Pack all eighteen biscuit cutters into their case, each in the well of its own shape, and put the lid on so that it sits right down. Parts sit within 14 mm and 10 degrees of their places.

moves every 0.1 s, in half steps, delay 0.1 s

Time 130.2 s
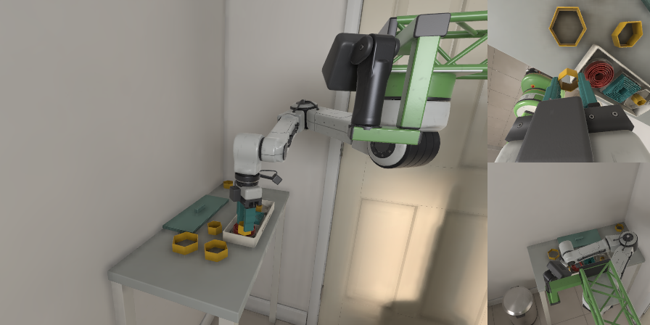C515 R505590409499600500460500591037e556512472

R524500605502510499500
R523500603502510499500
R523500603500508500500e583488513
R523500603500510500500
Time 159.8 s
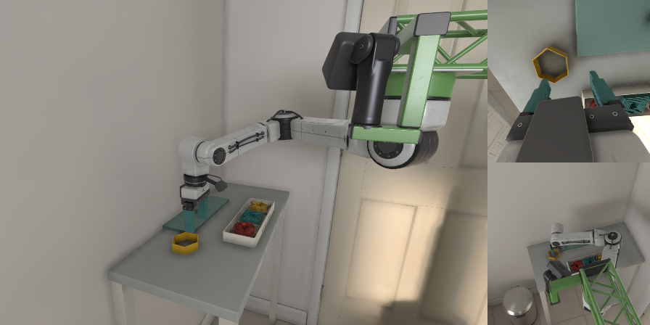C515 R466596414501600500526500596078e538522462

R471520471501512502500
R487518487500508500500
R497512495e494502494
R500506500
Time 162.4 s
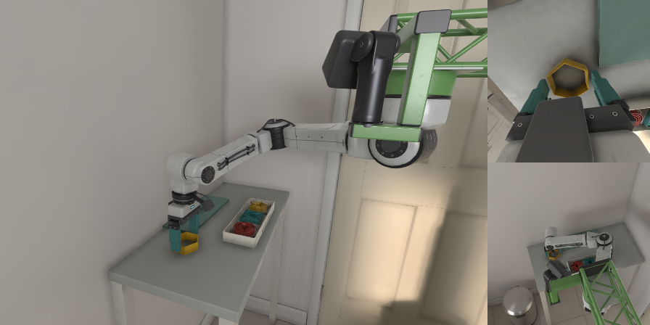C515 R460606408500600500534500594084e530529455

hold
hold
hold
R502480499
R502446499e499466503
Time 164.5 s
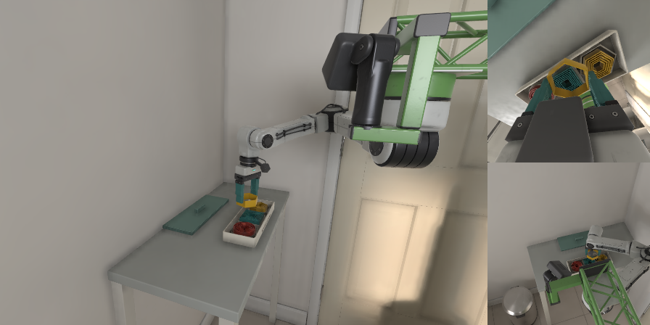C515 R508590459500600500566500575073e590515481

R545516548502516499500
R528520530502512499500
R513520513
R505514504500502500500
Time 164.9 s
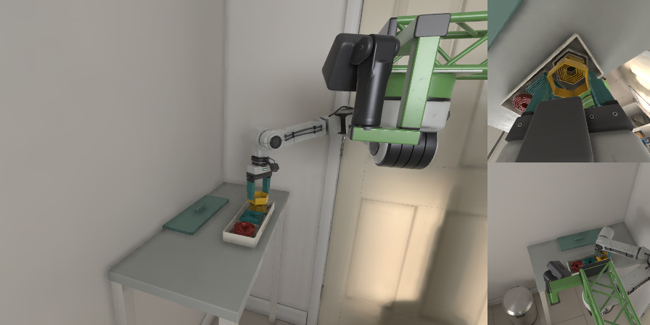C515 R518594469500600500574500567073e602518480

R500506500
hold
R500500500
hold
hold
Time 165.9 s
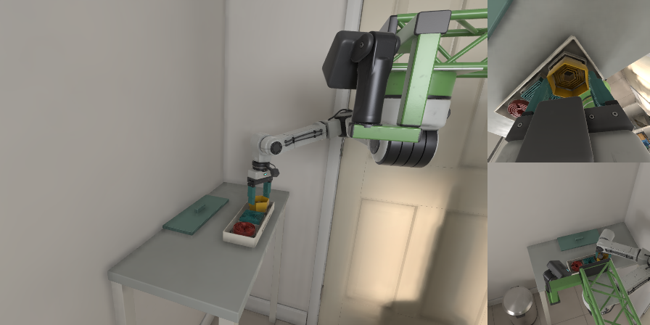C515 R519600470500600500575500567073e601521481

R500520500
hold
hold
hold
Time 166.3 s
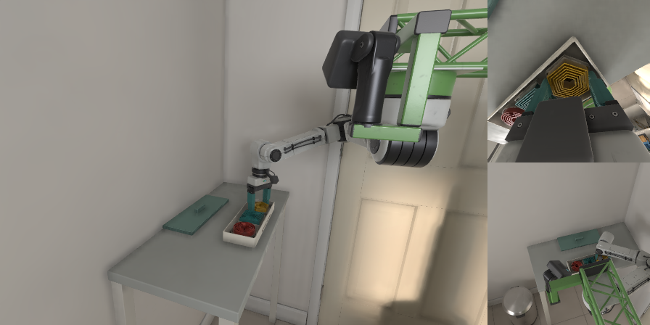C515 R519604470500600500575500567073e601523481

R500500500500500500505
hold
hold
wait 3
R500486500
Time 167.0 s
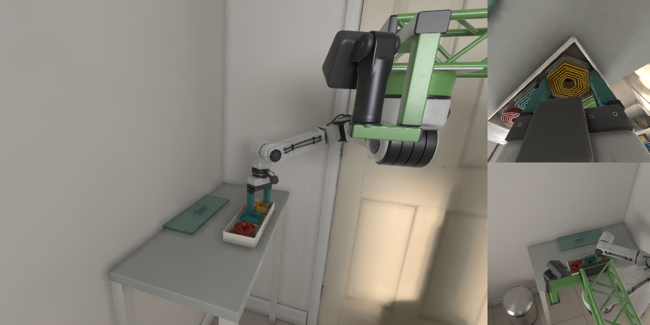C515 R519604470500600500575500567078e601523481

R500464500
R480450498501496502500
R440450494502488503500e450468502
R405464490503482505500
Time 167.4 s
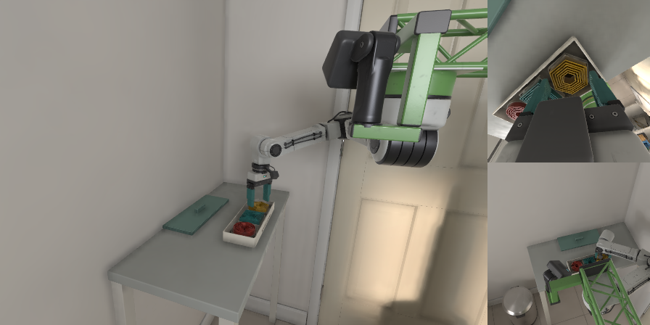C515 R516597469499600500573500568078e597519481

R388480488506476506500
R385494488505474509500
R383498489505474509500e404512488
R383500489505474509500e405506482
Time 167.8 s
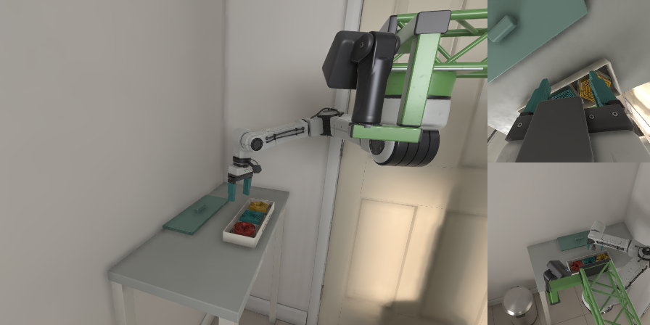C515 R496593467495600503562501578078e582519480

R381500488508474509500e404508476
R391504489508474509500e415514475
R408506490505474509500e429514475
R433514494504476507500
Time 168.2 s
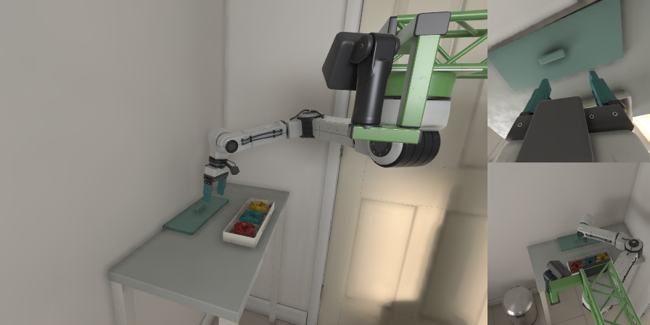C515 R472594465489599505547501589078e562521475

R458520497504482507500
R478520499503490505500
R493514500
R500506500
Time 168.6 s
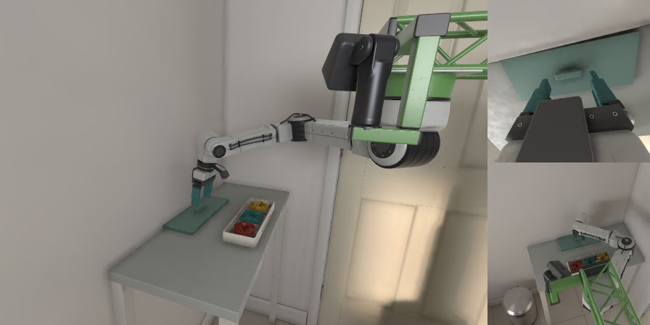C515 R461597464484599506534500594078e555525472

hold
R500500500
R500500500
hold
hold
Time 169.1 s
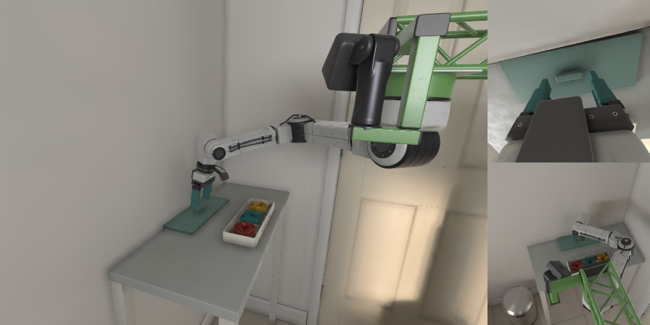C515 R461598464484598506534500594078e555525472

hold
R500510500
R500522500
R500528500
R500526500
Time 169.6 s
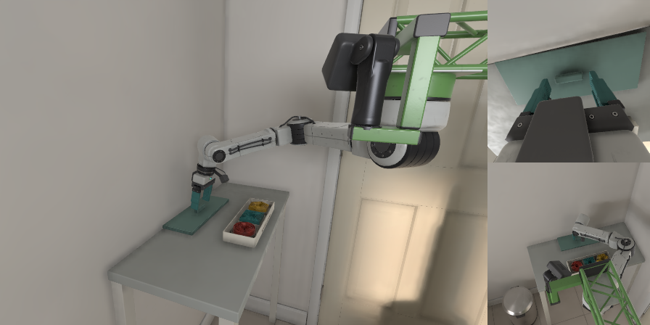C515 R461601464484599506534500594078e555527472

R500520500
R500514500
hold
hold
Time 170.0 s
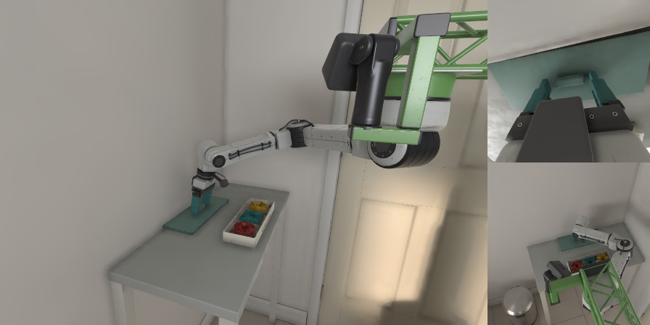C515 R461605464484598506534500594078e554530472

hold
R500500500500500500476
hold
hold
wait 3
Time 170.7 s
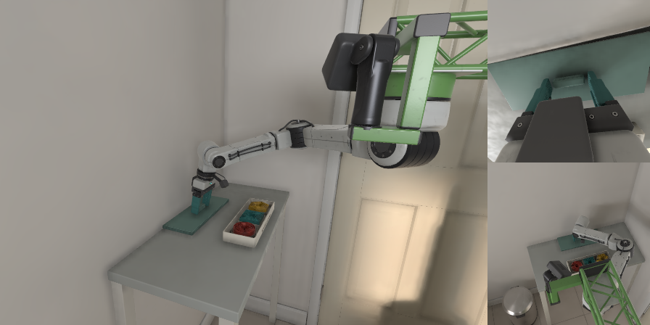C515 R461605464484598506534500594063e554530472

hold
hold
R502492499e498488501
R502460499e499470503
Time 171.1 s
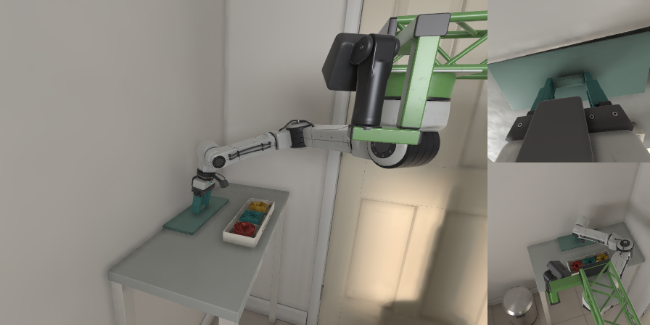C515 R461605464484599506534500594059e554530472

R505426497e509456506
R533420489e534452517
R565442480
R588466472500498500500
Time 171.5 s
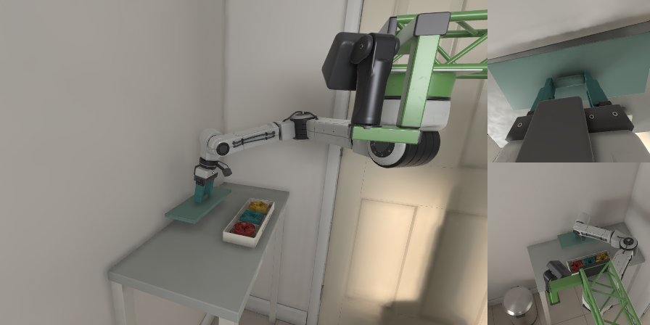C515 R466592463484598506534500594059e557522474

R598486469e583482525
R602496468e582486520
R604500467499498498500e582490516
R603502466e585494514
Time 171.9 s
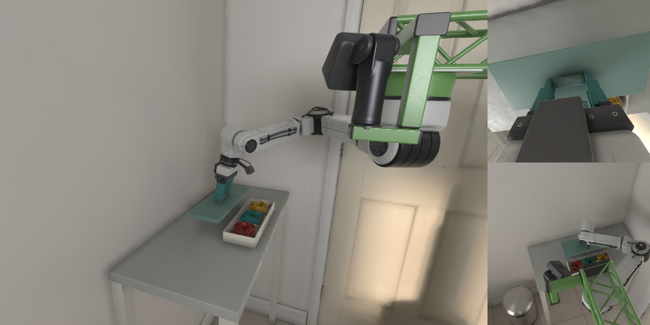C515 R486589456483598506533500594059e574518479

R601504467e582494509
R592504470
R578508474500498500500
R554510481
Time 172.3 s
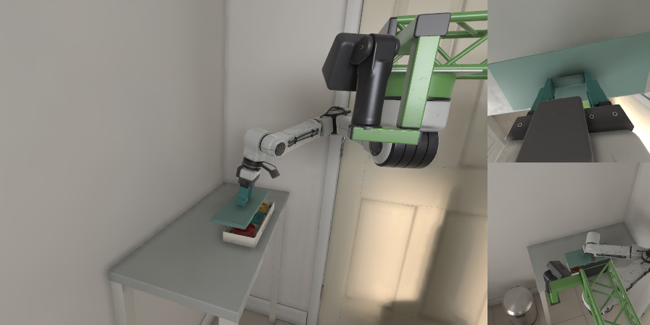C515 R505590450483598506532500595059e591517481

R533514489
R516512495
R505508497
R500504500
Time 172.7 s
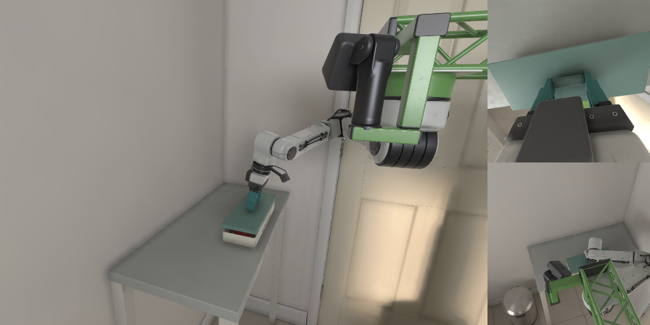C515 R512593448483598506532500595059e598519481

hold
hold
hold
R500506500
R502514499
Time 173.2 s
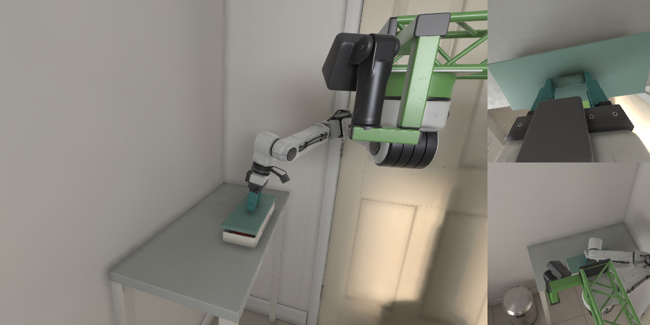C515 R512593448483598506532500595059e598520481

R501522497
R500522500
R500518500
R500510500
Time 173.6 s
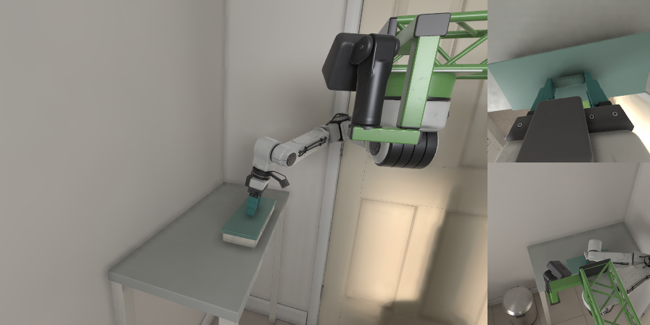C515 R512598448483598506532500595059e598523481

R500504500
hold
R500500500500500500500
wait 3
R500500500500500500515
hold
hold
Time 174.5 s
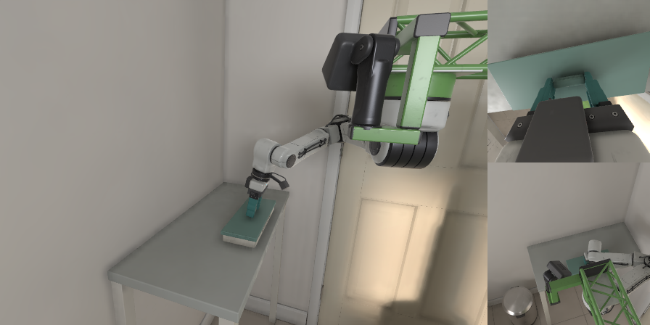C515 R512599448483598506532500595059e597524481

hold
hold
hold
R500496500e500492500
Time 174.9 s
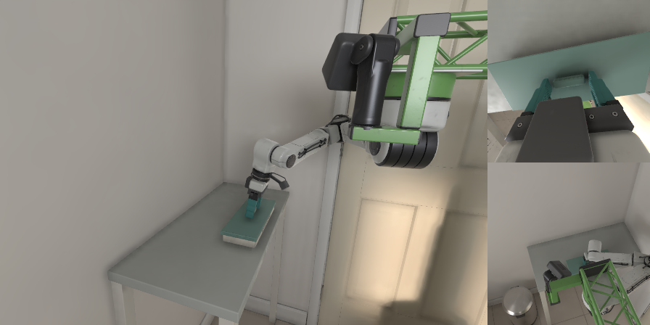C515 R512599448483598506532500595074e597524481

R502476499e501476502
R500452500
R495432503
R489420509
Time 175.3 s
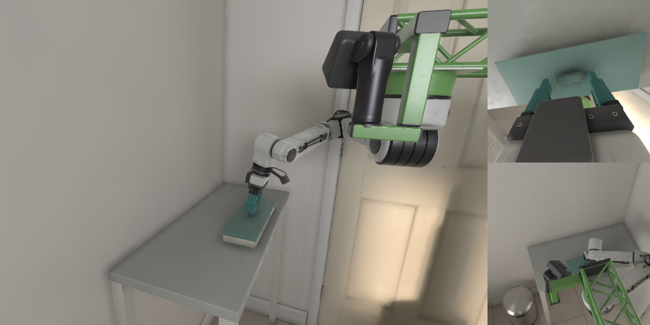C515 R511590448483598506532500595074e598517481

R479418515e492440495
R471424522e487444494
R469440521
R474456518
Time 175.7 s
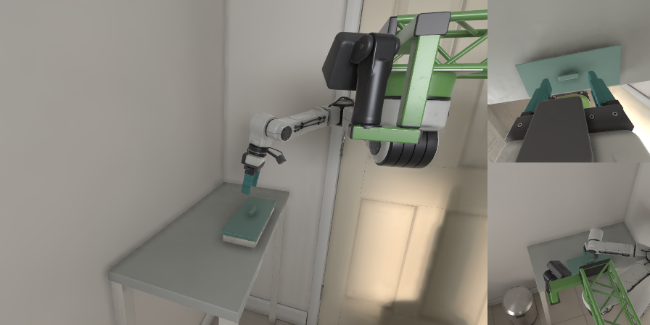C515 R507576451483598506532500595074e596508480

R484474512
R492486507
hold
hold
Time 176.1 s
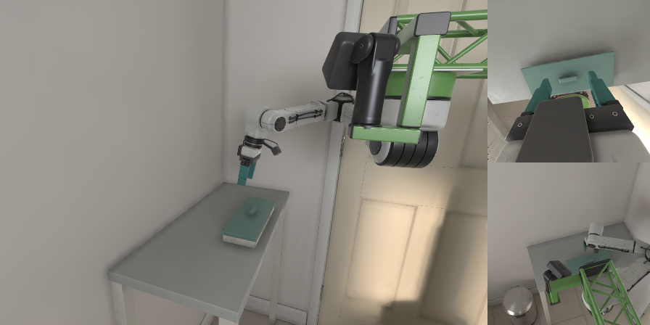C515 R504571454483598506532500595074e594505479

R500500500
hold
hold
hold
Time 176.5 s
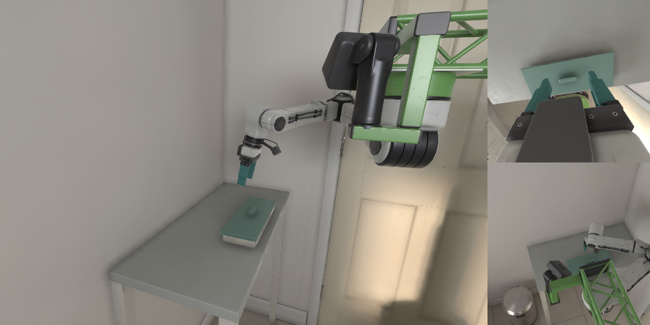C515 R504571454483598506532500595074e594505479

hold
hold
hold
hold
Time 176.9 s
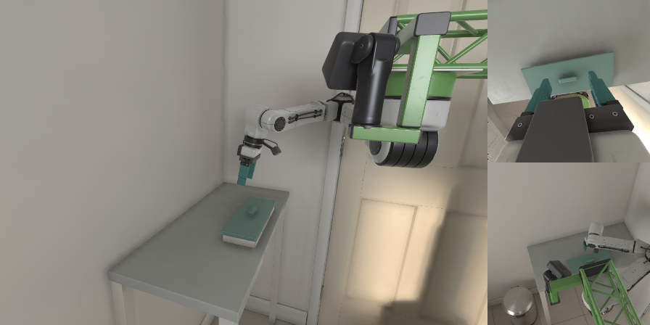C515 R504571454483598506532500595074e594505479

done
